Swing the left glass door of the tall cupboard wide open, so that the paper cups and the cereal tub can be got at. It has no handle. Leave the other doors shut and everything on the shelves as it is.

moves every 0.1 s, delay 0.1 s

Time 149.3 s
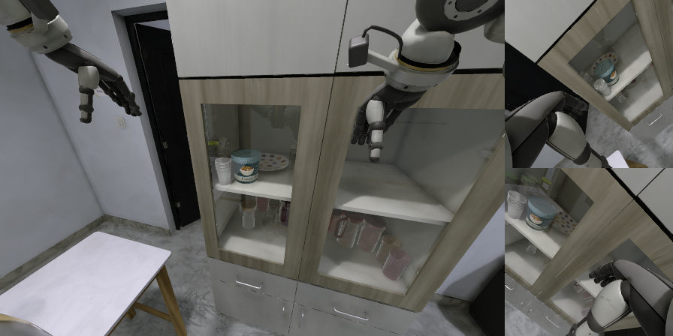C525 R549523325500600500526500596080t513490603i518589604m503590605r489590602l476588586e608507264 L430511339500600500473500404080t513510603i518411604m503411605r489410602l476412586e380503261

hold
Rt506503501i500503499m500501500
Rt531522501i501508497m500508499r500503499
Rt548548489i503521488m500521494r499511496l498504498
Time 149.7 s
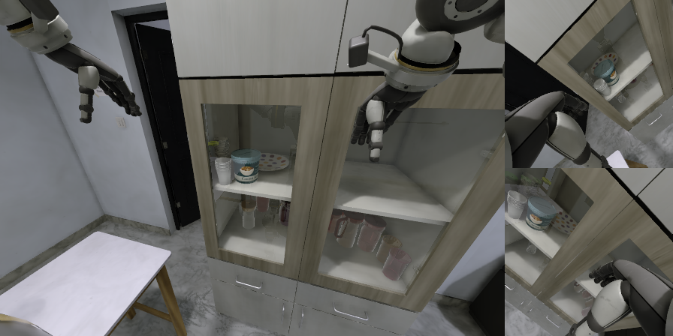C525 R549523325500600500526500596080t517492604i518591604m503590605r489590602l476588586e608507264 L430511339500600500473500404080t513510603i518411604m503411605r489410602l476412586e380503261

Rt542569472i504526481m500528489r497523487l495508494
Rt509574460i504522481m500525486r496526483l492513488
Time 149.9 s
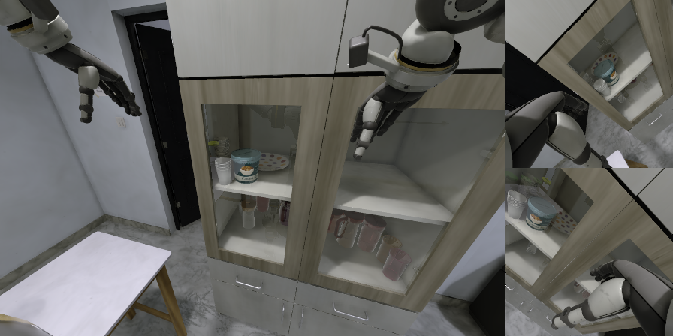C525 R549523325500600500527500596071t553520600i520603597m503605602r489597600l475589585e608507264 L430511339500600500473500404080t513510603i518411604m503411605r489410602l476412586e380503261

Rt489553469i502512488m500518487l492512488
Rt483528482i501505495m501508493r498509492l495506494
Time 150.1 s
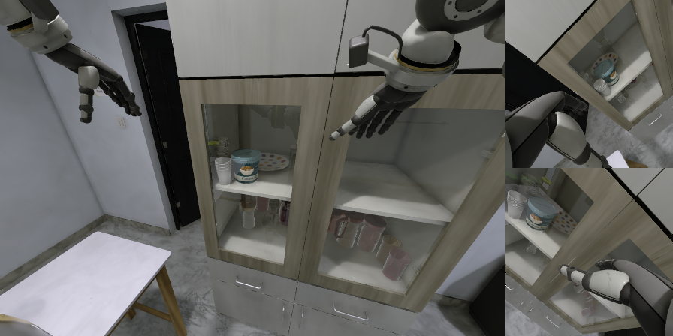C525 R549523325500600500527500596037t563569574i522616587m503621593r486616588l471596579e608507264 L430511339500600500473500404080t513510603i518411604m503411605r489410602l476412586e380503261

Rt492509493i500499500m501502498l498503497
Rt496502500i499485509m500490507r500497502l499503497
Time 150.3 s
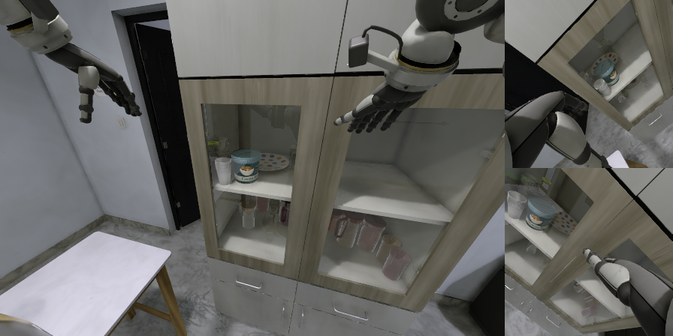C525 R549523325500600500527500596026t554583564i522617585m503627588r485620584l468600576e608507264 L430511339500600500473500404080t513510603i518411604m503411605r489410602l476412586e380503261

Rt501498502i498465510m500470512r502481511l501493504
Rt503496504i498458501m500454507r503460511l503475509
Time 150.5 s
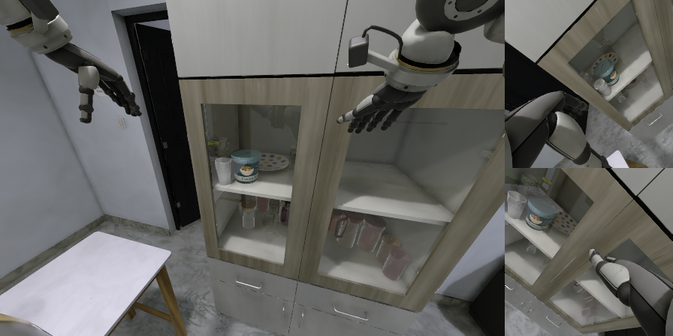C525 R549523325500600500527500596016t551585563i521608592m504620593r485618586l467601575e608507264 L430511339500600500473500404080t513510603i518411604m503411605r489410602l476412586e380503261

Rt503496503i498468494m500458497r503458504l505463504
Rt503497502r502468496l504469497
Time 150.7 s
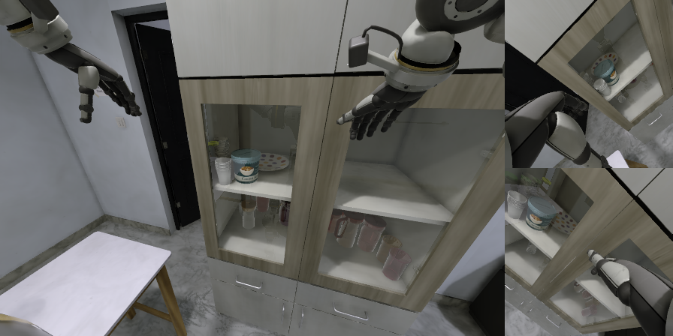C525 R549523325500600500527500596000t551583565i520583595m504596600r487599595l469590582e608507264 L430511339500600500473500404080t513510603i518411604m503411605r489410602l476412586e380503261

Ri500495497m500491496r501485495
Rm500497498r500493497
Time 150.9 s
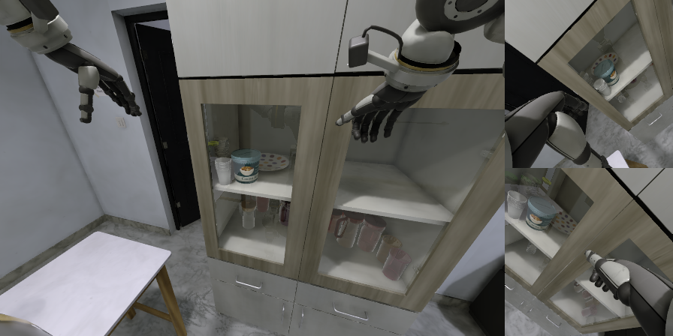C525 R549523325500600500527500596000t554581567i519569589m504573594r489570592l473562580e608507264 L430511339500600500473500404080t513510603i518411604m503411605r489410602l476412586e380503261

Rr500497498l501497497
R500501502499499504500 L500498500501500500500
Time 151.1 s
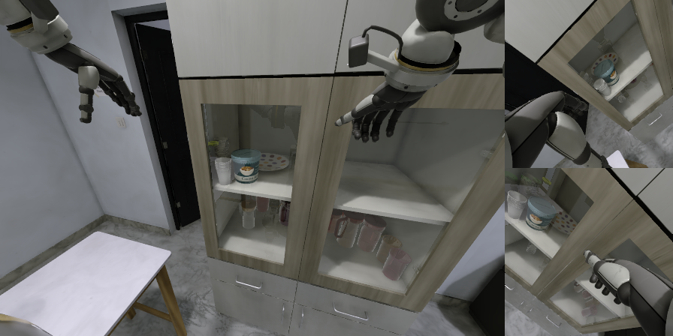C525 R549523325500600500527500596000t554581567i519568588m504571593r489567590l473559579e608507264 L430511339500600500473500404080t513510603i518411604m503411605r489410602l476412586e380503261

R500503504499499510500 L500495500502500500500
R500507507497498519500 L500489499503500499500
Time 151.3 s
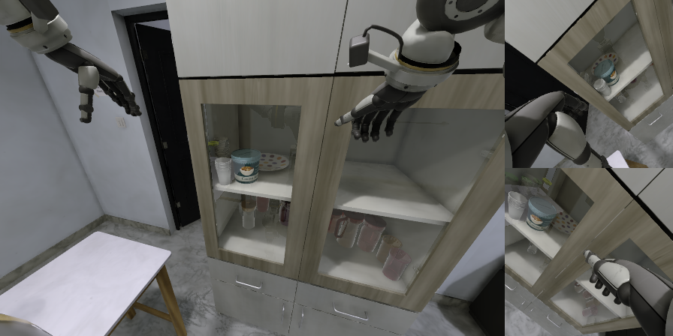C525 R549523326496600499526502597000t554581567i520568588m504571593r489566589l474558576e609509264 L431510339500600501473501404080t513510603i518411604m503411605r489410602l476412586e380502261

R500511510494498529500 L500484498505499499500
R499514514492499536500 L500479498506499499500
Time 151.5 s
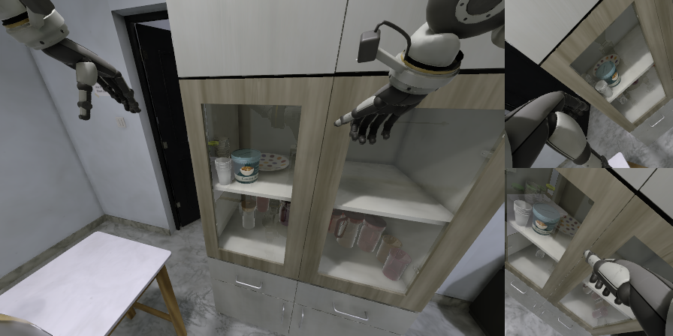C525 R548525327479598496523509597000t554581567i520568588m504571593r489566589l474557576e613515263 L430508339501600504474504404080t513510603i518411604m503411605r489410602l476412586e380502260

R499515515489501540500 L499474497508499499500
R499516515487503541500 L498468495510499498500
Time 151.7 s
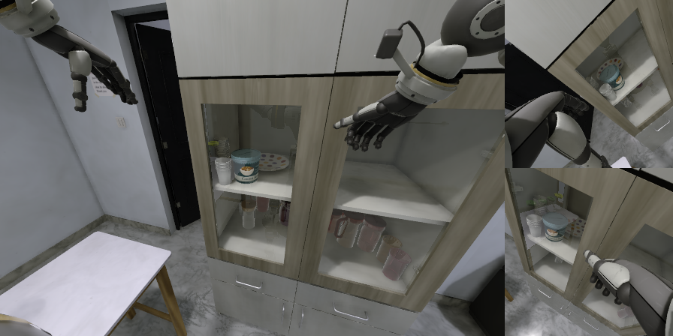C525 R547527329459591491520518596000t554581567i520568588m504571593r489566589l474557576e614519263 L430504338501600507474507404080t513510603i518411604m503411605r489410602l476412586e380501260

R498517515485505540500 L498463492511499497500
R497517514483506539500 L499462490511499497500
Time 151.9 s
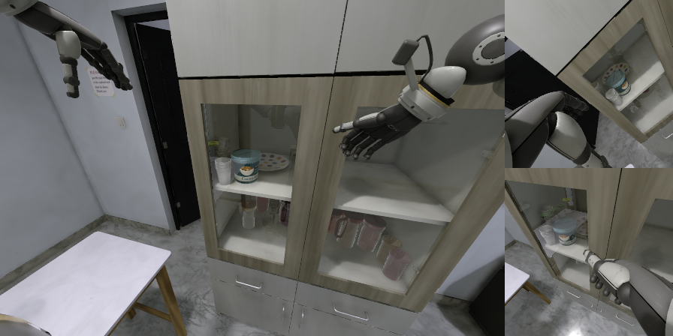C525 R546531333428567482512537592000t554581567i520568588m504571593r489566589l474557576e617532262 L430495337503599517475517405080t513510603i518411604m503411605r489410602l476412586e381500257

R497517514481507539500e503535498 L499462489512499498500
R497518514480508538500e502535496 L498465489511499498500
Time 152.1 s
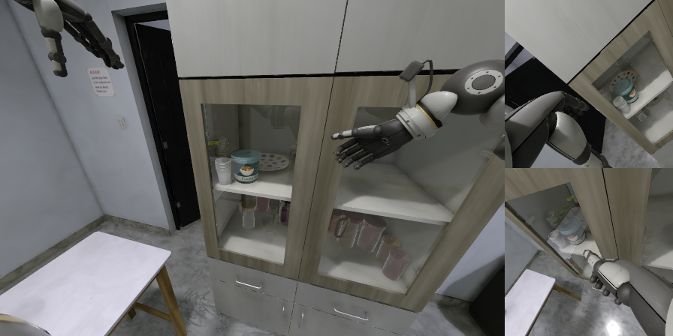C525 R544534336411540479503552586000t554581567i520568588m504571593r489566589l474557576e618540262 L430487335505597525477525406080t513510603i518411604m503411605r489410602l476412586e381498255

R496517513479509537500e500536496 L498468488510499498500
R494517513477510536500e498537496 L499474489508499498500
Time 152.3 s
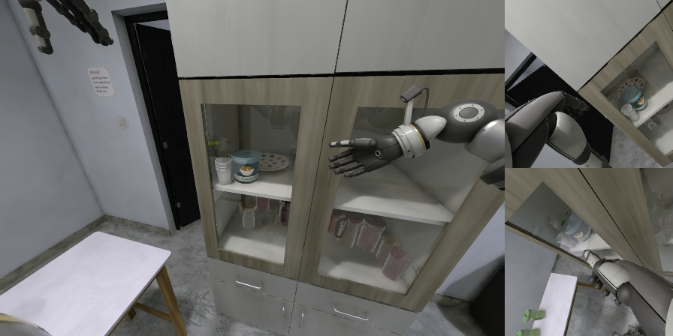C525 R543537339402510481491564577000t554581567i520568588m504571593r489566589l474557576e618548261 L429479333506594533478533408080t513510603i518411604m503411605r489410602l476412586e381497253

R493517512476510536500e497536495 L499479491506499499500
R494516512476510535500 L499485494505500499500
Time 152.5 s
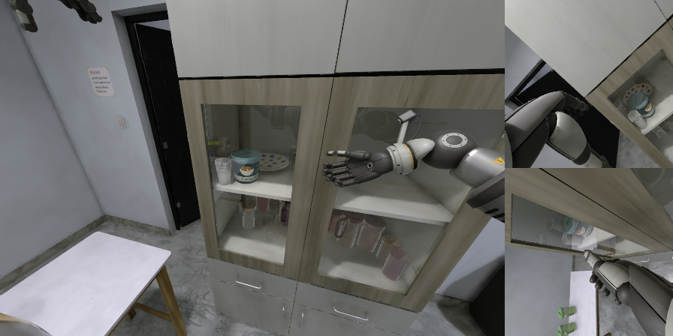C525 R542539343403480489478572565000t554581567i520568588m504571593r489566589l474557576e618556260 L429474331507592538479539410080t513510603i518411604m503411605r489410602l476412586e382496251

R494515512476510534500 L499490495504500499500
R493515513475510534500 L499494497
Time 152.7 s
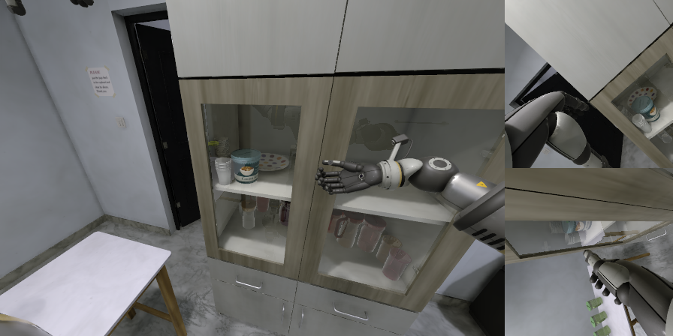C525 R541542346411455503463576554000t554581567i520568588m504571593r489566589l474557576e616563258 L429470330507591542479542412080t513510603i518411604m503411605r489410602l476412586e382496250

R492514513475510534500
R492513513474511534500
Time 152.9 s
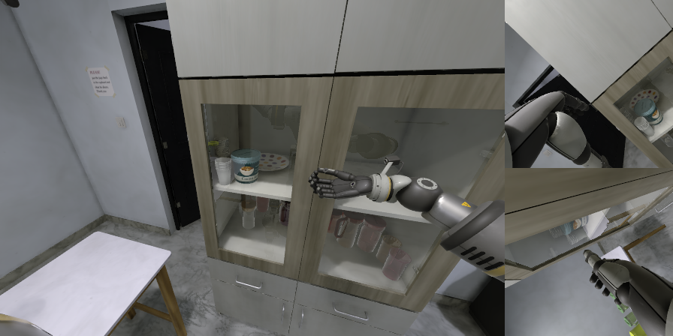C525 R540544349426435520447573543000t554581567i520568588m504571593r489566589l474557576e614571257 L429469329507590543479543412080t513510603i518411604m503411605r489410602l476412586e382496250

R493512514474512533500
R493511515474512532500
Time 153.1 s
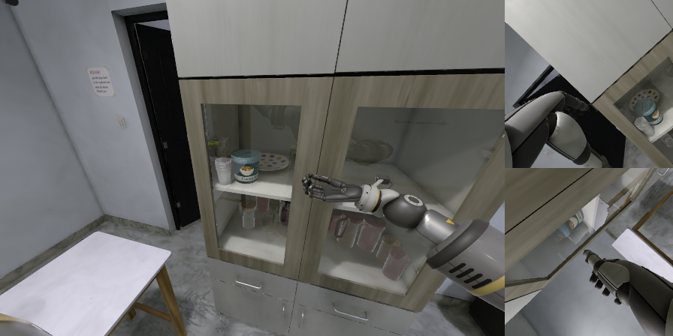C525 R539547353447425539432566534000t554581567i520568588m504571593r489566589l474557576e611578256 L429469329507590543479543412080t513510603i518411604m503411605r489410602l476412586e382496250

R492510517474513533500
R493509519474514533500
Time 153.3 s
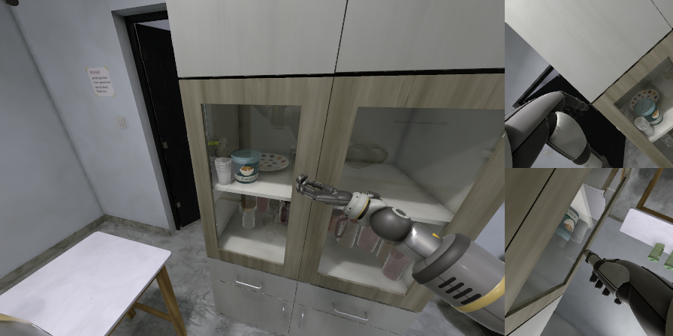C525 R538549357470424558421554529000t554581567i520568588m504571593r489566589l474557576e606585257 L429469329507590542479543412080t513510603i518411604m503411605r489410602l476412586e382496250

R494509521474514532500
R495508523475515531500
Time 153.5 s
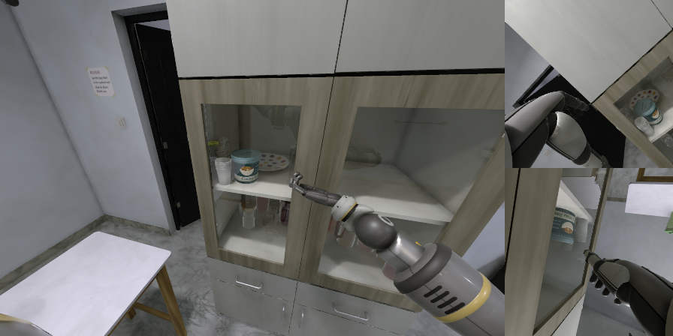C525 R538551362495433574412538528000t554581567i520568588m504571593r489566589l474557576e600591259 L429469329507590542479543412080t513510603i518411604m503411605r489410602l476412586e382496250

R496507526476516530500e452527520
R497506527478516527500
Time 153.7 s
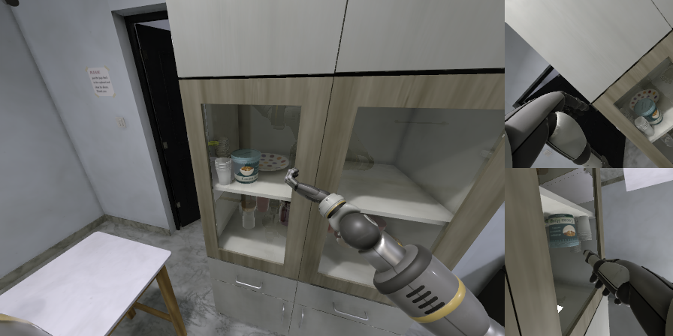C525 R537553367518450585408523533000t554581567i520568588m504571593r489566589l474557576e589596263 L429469329507590542479543412080t513510603i518411604m503411605r489410602l476412586e382496250

R499505528480515523500
R501503527484513519500
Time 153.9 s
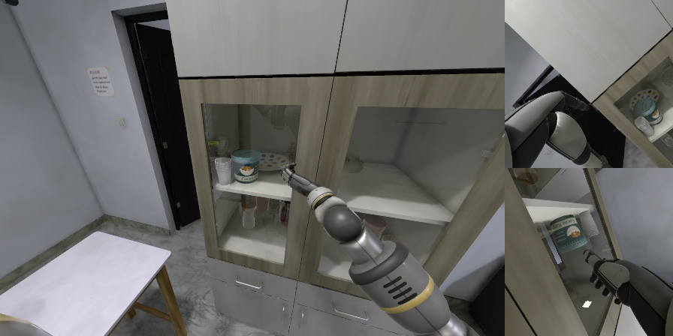C525 R538555373536469588409511541000t554581567i520568588m504571593r489566589l474557576e579599268 L429469329507590542479543412080t513510603i518411604m503411605r489410602l476412586e382496250

R502503525487511515500e473492523
R502502520491508511500e488487519
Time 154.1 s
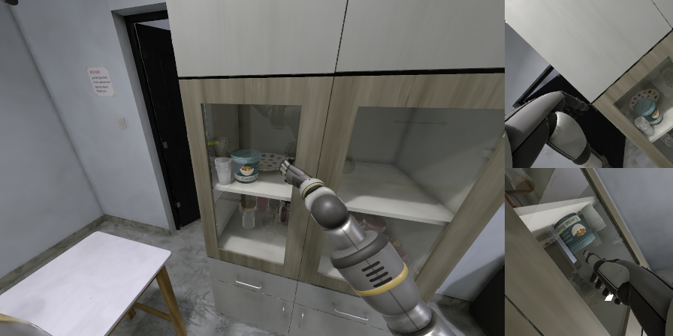C525 R538556379547485587412504548000t554581567i520568588m504571593r489566589l474557576e572598273 L429469329507590542479543412080t513510603i518411604m503411605r489410602l476412586e382496250

R502500515494505507500e495487514
R502500509497503503500e498492508
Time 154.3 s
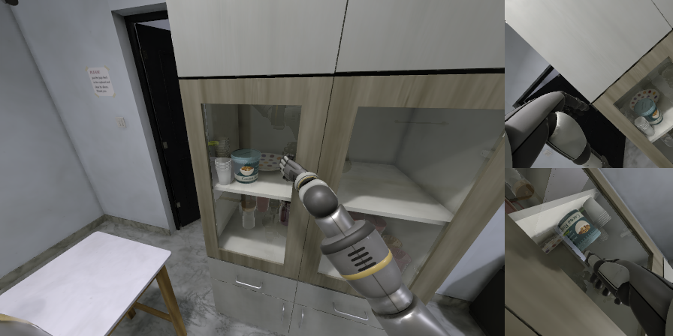C525 R539557382551492585414501552000t554581567i520568588m504571593r489566589l474557576e572596275 L429469329507590542479543412080t513510603i518411604m503411605r489410602l476412586e382496250

R501500503499501501500
hold
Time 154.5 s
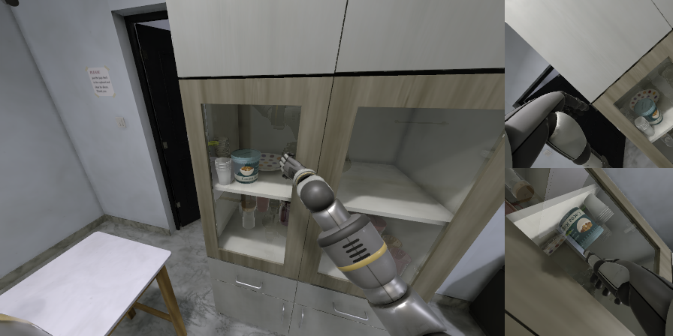C525 R539557385554496584416500554000t554581567i520568588m504571593r489566589l474557576e571594278 L429469329507590542479543412080t513510603i518411604m503411605r489410602l476412586e382496250

hold
R500500501
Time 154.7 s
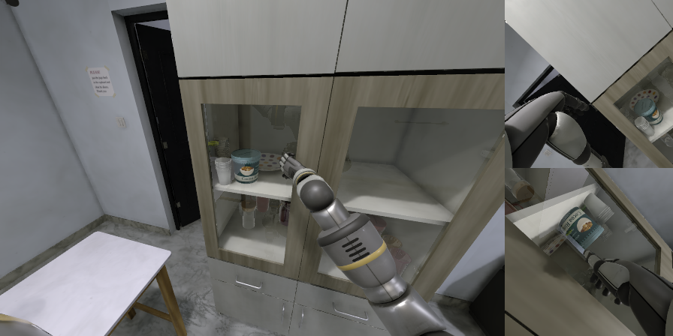C525 R539557385554497584416500554000t554581567i520568588m504571593r489566589l474557576e571594277 L429469329507590542479543412080t513510603i518411604m503411605r489410602l476412586e382496250

R500500503
R501500505
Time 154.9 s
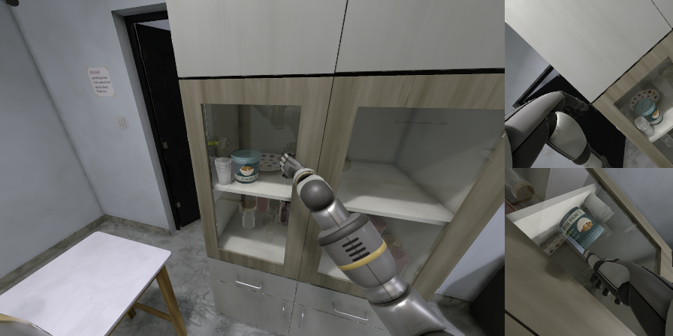C525 R539557385554496584416500554000t554581567i520568588m504571593r489566589l474557576e571594278 L429469329507590542479543412080t513510603i518411604m503411605r489410602l476412586e382496250

R501500505
R501500505
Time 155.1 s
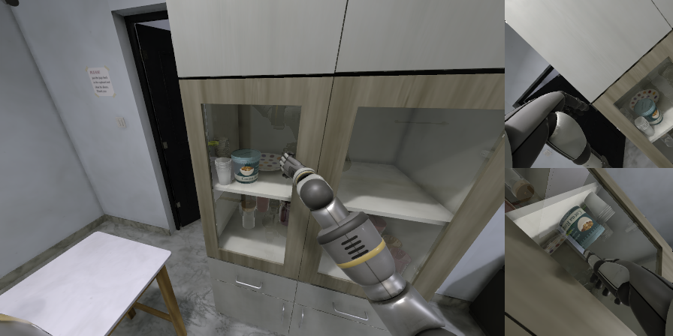C525 R539557386554496584416500554000t554581567i520568588m504571593r489566589l474557576e571593278 L429469329507590542479543412080t513510603i518411604m503411605r489410602l476412586e382496250

R502500505
R502500506
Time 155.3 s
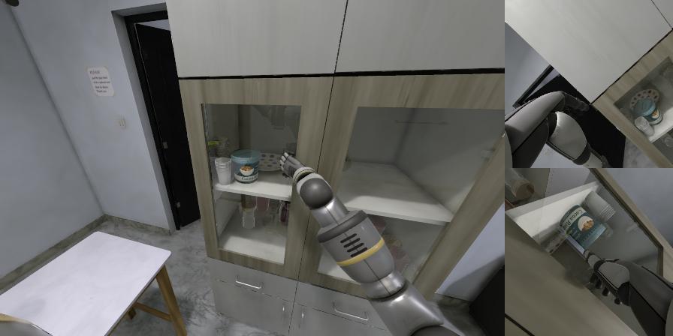C525 R540557388554496584416500554000t554581567i520568588m504571593r489566589l474557576e571593279 L429469329507590542479543412080t513510603i518411604m503411605r489410602l476412586e382496250

R501499506
R501500505
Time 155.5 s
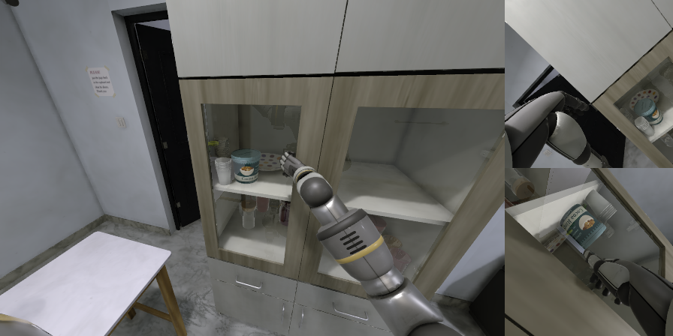C525 R540557389553496584416500554000t554581567i520568588m504570592r489566589l474557576e571592280 L429469329507590542479543412080t513510603i518411604m503411605r489410602l476412586e382496250

R500500500m500501501
Rm500502502
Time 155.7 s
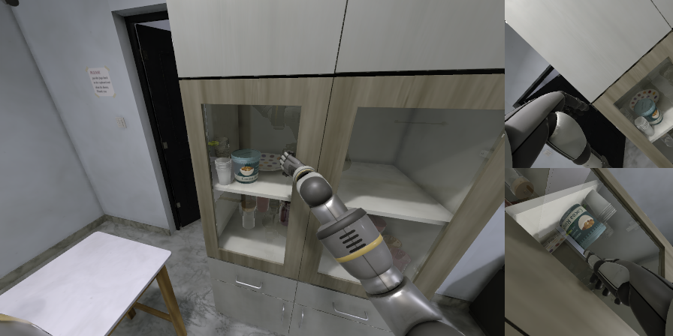C525 R540557389553496585415500553000t554581567i520568588m504570593r489566589l474557576e571592280 L429469329507590543479543412080t513510603i518411604m503411605r489410602l476412586e382496251

Rm500501501
hold
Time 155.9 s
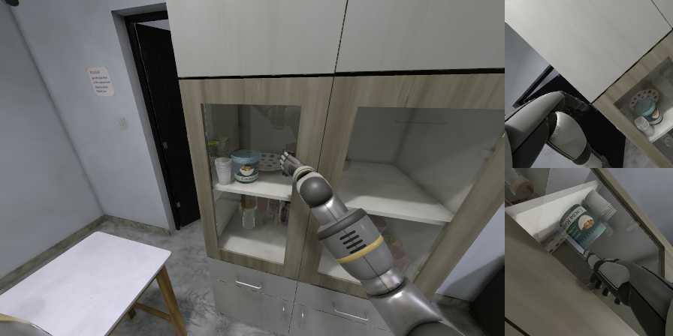C525 R540557388553496585415500553000t554581567i520568588m504570593r489566589l474557576e571592279 L429469329507590542479543412080t513510603i518411604m503411605r489410602l476412586e382496250

hold
hold
R510500499
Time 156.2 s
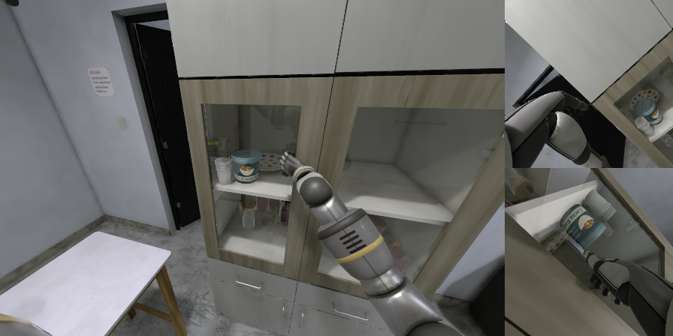C525 R540557388553496584416500553000t554581567i520568588m504570593r489566589l474557576e571592279 L429469329507590542479543412080t513510603i518411604m503411605r489410602l476412586e382496250

R520500498
R524501498
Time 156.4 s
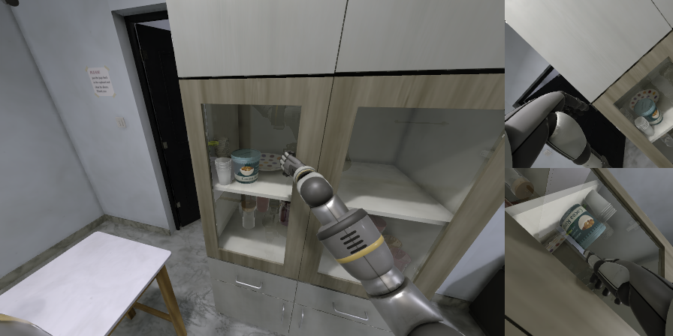C525 R542557388553496585415500553000t554581567i520568588m504571593r489566589l474557576e574592278 L429470329507590542479543412080t513510603i518411604m503411605r489410602l476412586e382496250

R525501499
R529501500i500495500r500494499
